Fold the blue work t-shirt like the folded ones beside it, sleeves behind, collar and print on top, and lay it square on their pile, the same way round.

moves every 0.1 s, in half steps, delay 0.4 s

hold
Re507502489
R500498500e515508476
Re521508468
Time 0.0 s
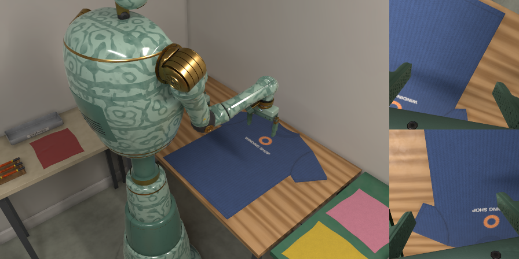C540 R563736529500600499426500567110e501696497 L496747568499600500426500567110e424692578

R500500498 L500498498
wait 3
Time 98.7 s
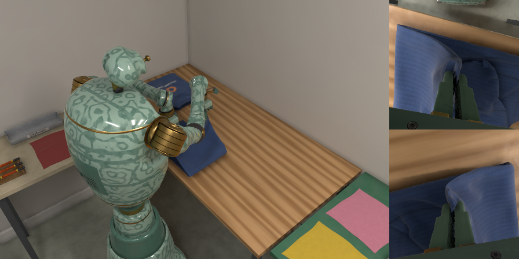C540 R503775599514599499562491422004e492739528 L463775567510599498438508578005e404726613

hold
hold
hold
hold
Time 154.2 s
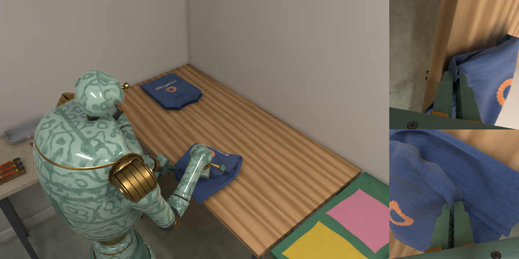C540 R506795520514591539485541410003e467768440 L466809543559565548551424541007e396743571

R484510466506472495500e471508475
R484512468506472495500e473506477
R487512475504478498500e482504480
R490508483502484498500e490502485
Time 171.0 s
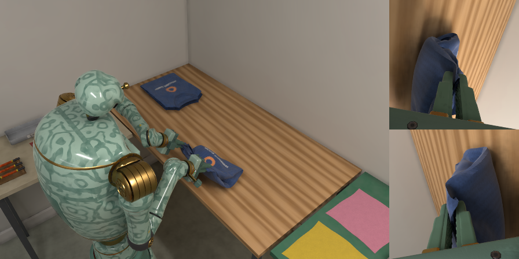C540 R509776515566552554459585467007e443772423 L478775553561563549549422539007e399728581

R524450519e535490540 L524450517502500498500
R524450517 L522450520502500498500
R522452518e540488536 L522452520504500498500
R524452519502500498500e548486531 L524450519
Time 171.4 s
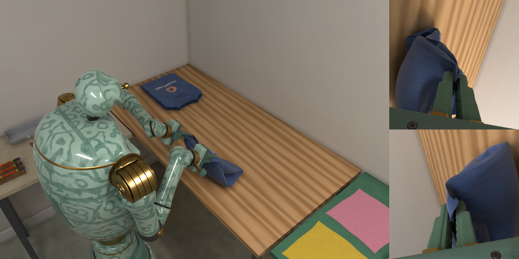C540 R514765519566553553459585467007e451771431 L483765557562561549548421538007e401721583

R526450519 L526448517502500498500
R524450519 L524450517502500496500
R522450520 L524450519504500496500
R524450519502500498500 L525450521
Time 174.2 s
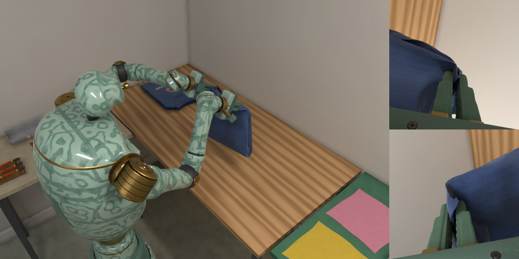C540 R542714542568548555463588470007e485743470 L511713579568550554539413531006e411694584

hold
hold
hold
hold
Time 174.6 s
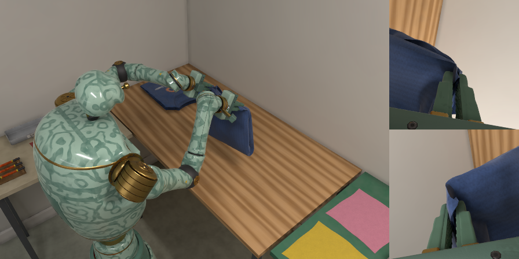C540 R542715542568548555463588470007e485743470 L511713579568550554539413531006e411694584

hold
hold
hold
R507494493500498498500e513500492 L503494492498498498500
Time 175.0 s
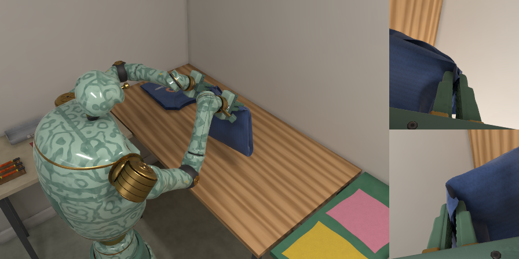C540 R542715542568548555463588470007e485743470 L511713579568550554539413531006e411694584

R515488488500494496500e521498488 L506490483497496494500
R526482483497492492500 L511486473495494492500
R532476480497490492500 L514484464493490493500
R534478478497488492500 L516482462491490491500
R534478478495488492500 L516482462493490491500
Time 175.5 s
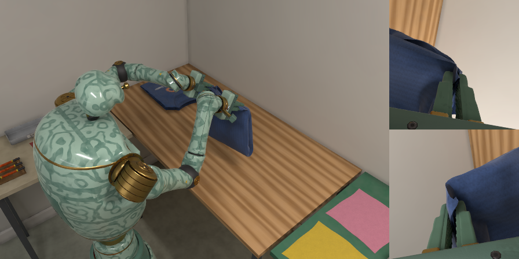C540 R543714542568548555463588470007e486743469 L511713579568550555538413532006e411694584

R534478480495488491500 L516482460493490491500
R532480480497488490500 L516482460493490491500
R530482481497488492500 L516484462493490489500
R532482482495488492500 L514484460493490489500
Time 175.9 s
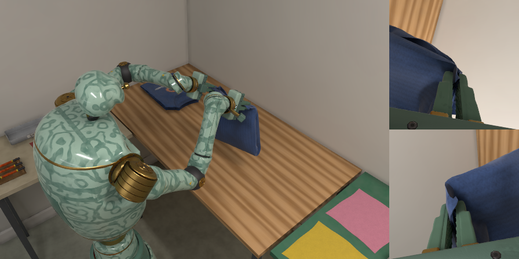C540 R549710538566546559470589465007e492742466 L514710572567548556531413538006e417693580

R530484485495488491500e508490499 L514486460493490491500
R530486485497488490500e497494508 L516486460493490491500
R528486485497488490500e499492510 L514486462493490489500
R528486485497488492500e503488510 L514486460493490489500
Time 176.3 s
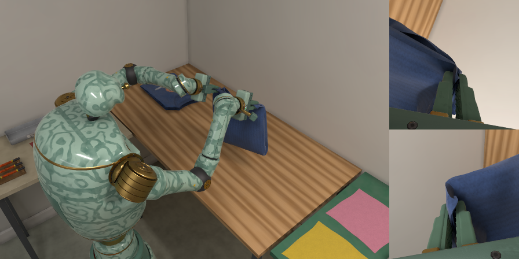C540 R557706534564544564479589460007e497740463 L518707564566547559521413545006e425692575

R528486485497488490500e503486510 L516486460493490489500
R528488485495488491500e503486510 L516488460493492489500
R523490487497490492500e503486510 L510490467493492491500
R513492494497494494500e503490506 L506492477495494494500
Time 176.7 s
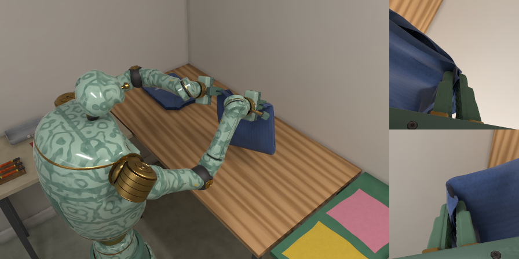C540 R564704531560542568488589456007e498737463 L521704556565545561512415551006e432692568

R506496497e502496502 L503496488498498496500
Re500498502 L500498496
hold
hold
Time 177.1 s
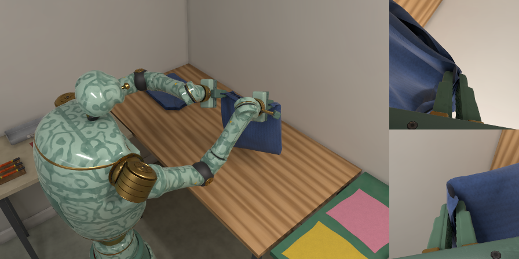C540 R570701528556540572497588453007e499734465 L525702548564544563501417556006e437691561

hold
hold
hold
B502500503
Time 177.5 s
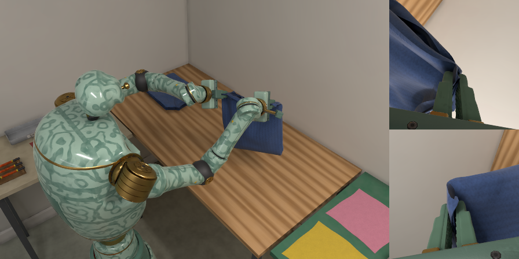C540 R571701528556540572499588452007e499734466 L525701546564544563500418557006e438691560

B504501506
R500500500500498500500 B505502508
B506502511
B508502514
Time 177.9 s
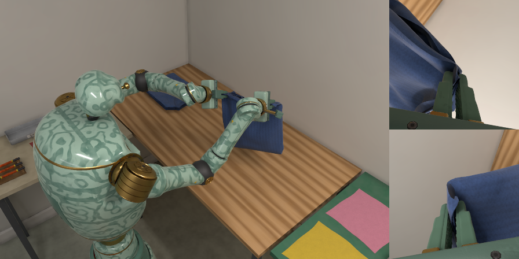C540 R571701528556540572499588452007e499734466 L525701546564544563500418557006e438691560

R498496500 B510503516
B512503518
B513504521
B514504524
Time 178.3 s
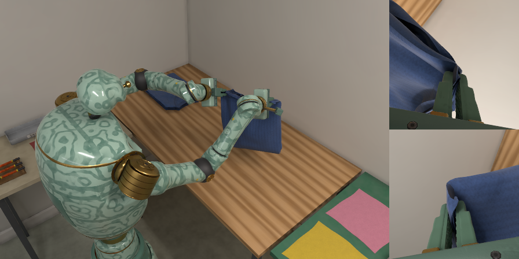C540 R570701534554540574500588452007e501734470 L524701551563544565498418557006e437691562

B516504526
B517505528
R500500500 B518506530
B519506532
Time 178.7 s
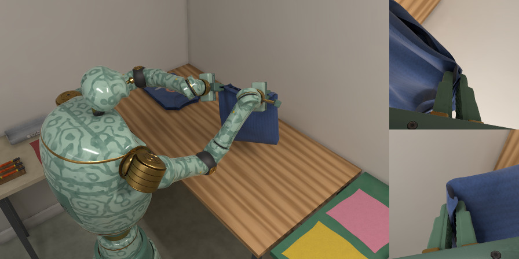C540 R569701547549540577502588453007e503734480 L522701562559544568495418557006e434691568

B521506534
B522506535
B523507537
B523508539
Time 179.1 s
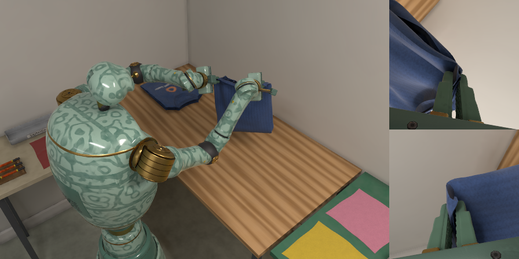C540 R565701567543540581506588453007e505734494 L518701577553544573491418556006e429691577

B523507539
B525507541
B526508542
B526508542
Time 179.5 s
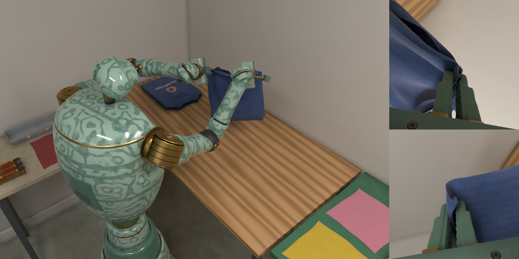C540 R559701592534540585511588454007e506734513 L510701597545544578485418555006e422691587

B526508542
B526508543
B526508543
B526508543
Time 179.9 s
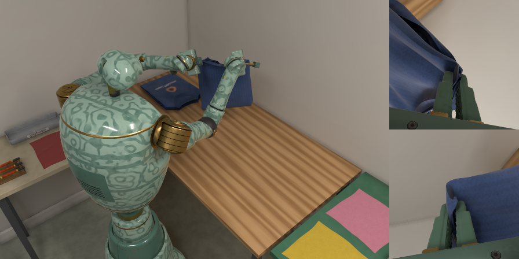C540 R547701619523540589517588456007e505734535 L498701618535544583478418553006e412691598

B526508543
B526508543
B526508542
B525508541
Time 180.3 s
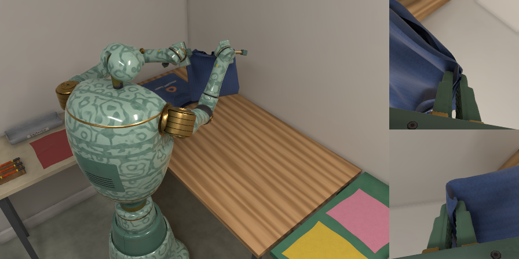C540 R532701647512540591523588458007e501734557 L483701639524544587471418549006e401691608

B524508540
B524508539
B523507538
B522506537
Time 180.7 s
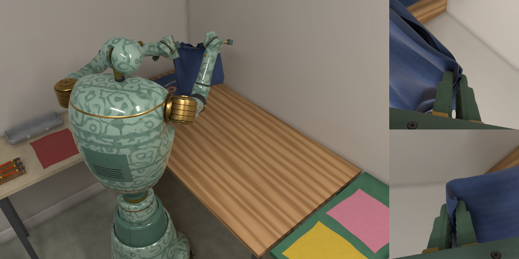C540 R513701672500540592528588461007e494734579 L466701658513544589465418545006e388691616

B521506535
B520506533
B520506532
B518506530
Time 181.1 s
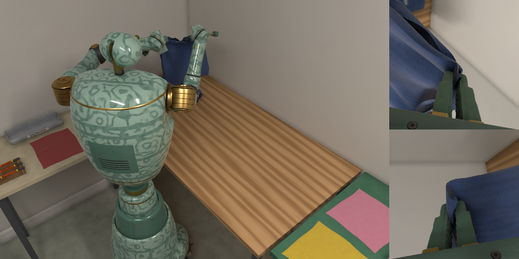C540 R493701692489540591532588465007e485734598 L448701674502544590460418541006e376691623

B517505527
B516504525
B514504523
B512504521
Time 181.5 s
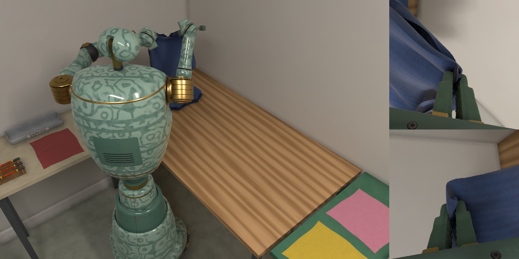C540 R474701708480540589536588468007e476734613 L431701685493544590456418536006e364691627

B511503518
B510503516
B508503513
B506502510
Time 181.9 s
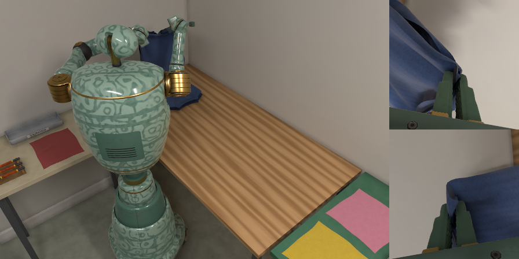C540 R458701719473540587538588471007e468734624 L417701692486544589454418533006e355691629

B505501507
B503501505
hold
hold
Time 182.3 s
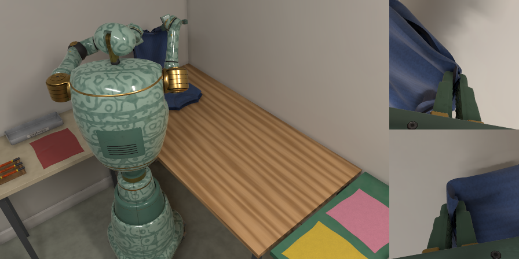C540 R448701725469540586539588473007e462734631 L408701696482544588452418531006e350691630

hold
hold
hold
hold
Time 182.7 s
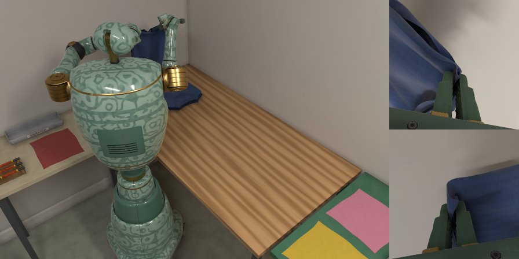C540 R445701727467540585540588474007e460734633 L405701698480544588451418530006e348691631

hold
hold
hold
hold
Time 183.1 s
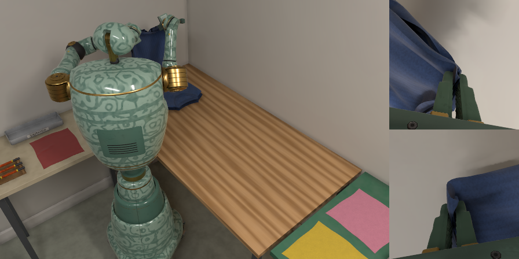C540 R445701727467540586540588474007e460734633 L405701697480544588451418530006e348691631

hold
hold
hold
hold
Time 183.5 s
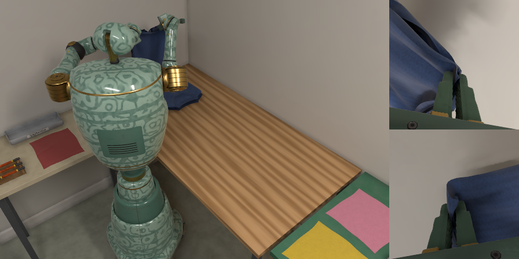C540 R445701727467540586540588474007e460734633 L405701697480544588451418530006e348691631

hold
hold
hold
hold
hold
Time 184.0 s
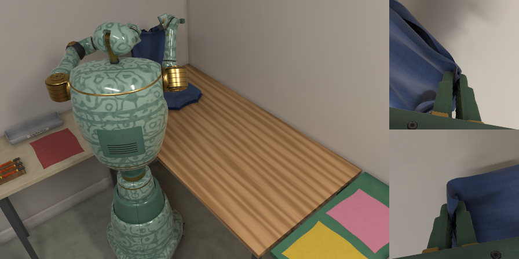C540 R445701727467540586540588474007e460734633 L405701697480544588451418530006e348691631

hold
R500506500e484504500 L500506498e502520502
R500520500e458514499 L500520500e509562505
R500538500e443526498 L500538502e517598506
R498550502e443534498 L498548502e523614504
R500552500e449536498 L500552500e528622501
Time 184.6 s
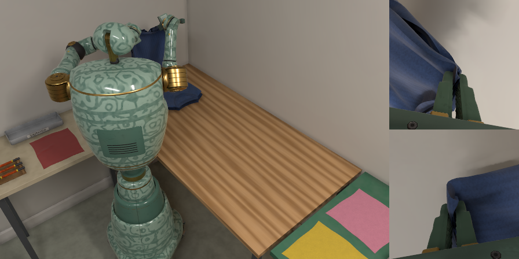C540 R445701727467540586540588474007e460734633 L405701697480544588451418530006e348691631

R500546498e456532501 L500546498e538624496
R500532496e462526506 L500532496e549618490
Re471512507 L500514496e559598483
R500500496 L500500496e545558485
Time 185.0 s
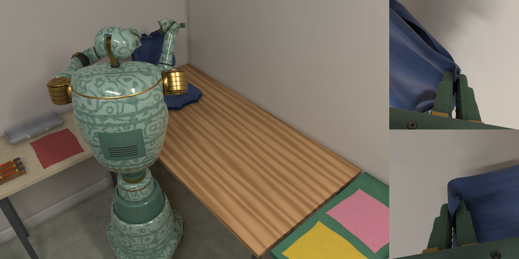C540 R445709727467540585540588474007e450739632 L405709698481544588451418531006e351709632

Le519520492
hold
hold
hold
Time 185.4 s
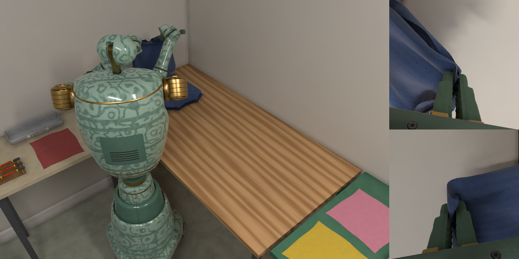C540 R444716727467540585540588474007e441745633 L405717698481544587451418531006e361734630

hold
hold
hold
hold
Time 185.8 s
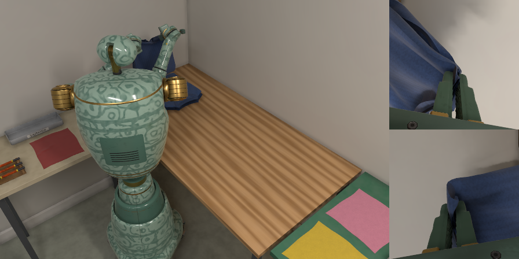C540 R444716727467540586540588474007e441744633 L405716697480544588452418530006e363737629

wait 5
R501502506 L501500506
R500504516502500498500 L500502514502500498500
R501508526502502496500 L499506524502502496500
R502510532 L500508532501502494500
R500512534502502498500 L500506536501502494500
R500514534502502496500 L502506534501504494500
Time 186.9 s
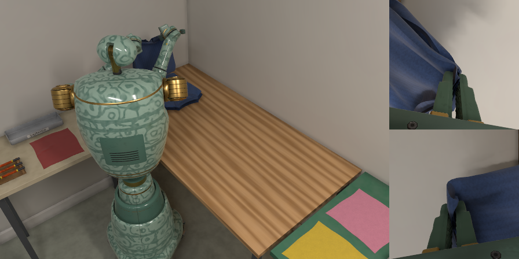C540 R445716727467540585540588474007e441744633 L405716698480544588451418530006e363736629

R500512534502502496500 L502506534501504494500
R502510536502502496500 L500506534501502494500
R502512536502502496500 L500508534501502494500
R502512534504502496500 L502508534501504494500
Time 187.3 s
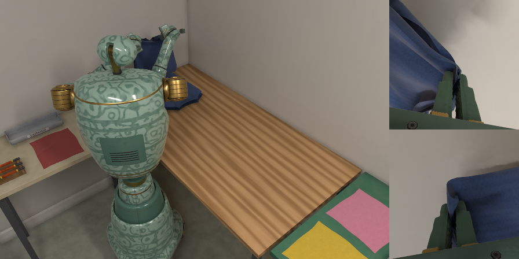C540 R444719734469541586541587474007e442742635 L405718705483544588449419530006e360734630

R500512534 L502506534501504494500
R500512534502502496500 L500506534
R502512534502502496500 L502506534502502496500
R502512536502502496500 L502508536501504494500
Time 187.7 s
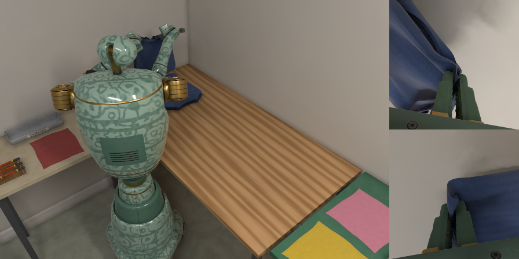C540 R445722742471541587544586474007e443739637 L405720713486544589446422530006e359730631

R500512534502502496500 L502506534501504494500e496480504
R500512534502502496500 L500506534501504494500
R500512536502502496500 L502506534501504494500
R502510534502502496500 L504506532501502494500
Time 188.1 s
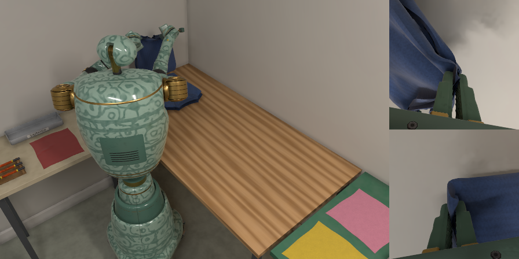C540 R444725750473541587546585474007e445735639 L406722721489544589444423531006e359727632

R503508528 L503504526501502494500
R500504518502502498500 L500502518
R499500508 L499500508
hold
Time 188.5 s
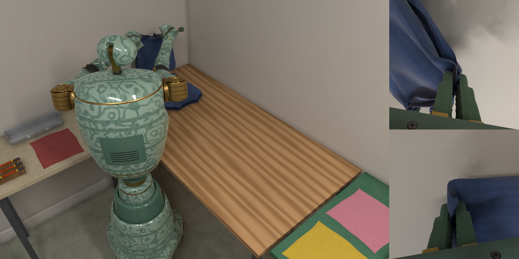C540 R444728758475541588548584474007e449729643 L406724729493544590441426532006e359723633

L502498498
hold
hold
hold
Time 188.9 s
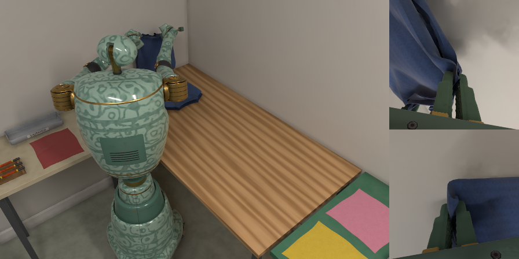C540 R444730763477541588549583474007e452725645 L406725733495544590440427532006e361721633

hold
hold
hold
hold
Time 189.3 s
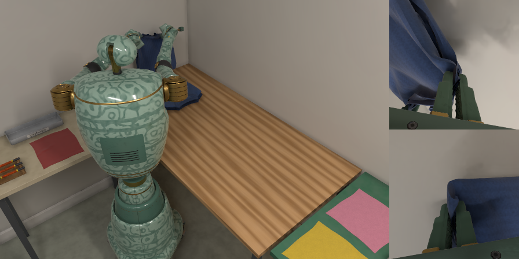C540 R444730763477541588549583474007e452725645 L406725733495544590440427532006e361721633

hold
hold
hold
R498504496 L498506496
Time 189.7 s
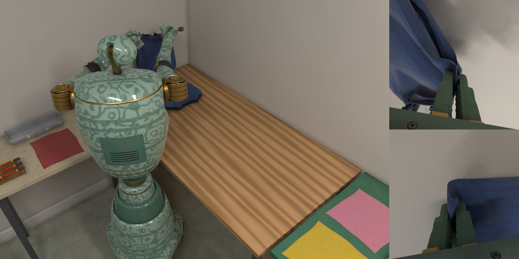C540 R444730763477541588549583474007e452725645 L406725733495544590440427532006e361721633

R497514494 L498516496
R495524494502498500500 L496524496
R495528494 L497528494500502498500
R497528494 L499530494
R501524494 L499526494
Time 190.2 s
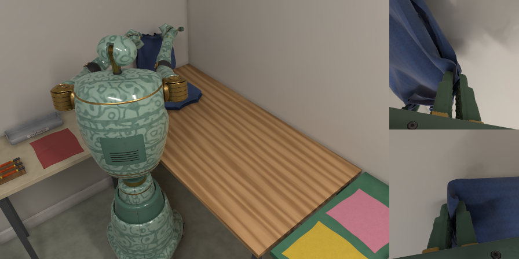C540 R444730763477541588549583474007e452725644 L406726733495544590440427532006e361722633

R507522489500498500500 L507524487
R512520483498498500500 L514520480498500500500
R515518476 L517518476
R517516476498500500500 L521520473
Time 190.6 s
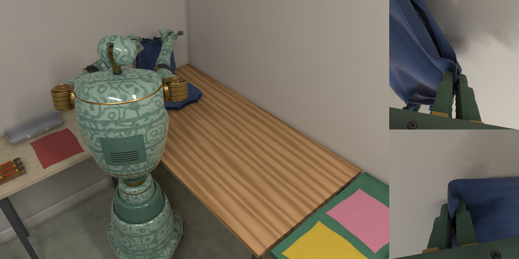C540 R443736762477540588549584475007e451730643 L405732732496544590439428533006e359726632

R517518476498498500500e505532487 L519520474498500500500
R518518478498498500500 L517520476
R518518480 L517518476
R516518478498498500500 L517518476498498500500
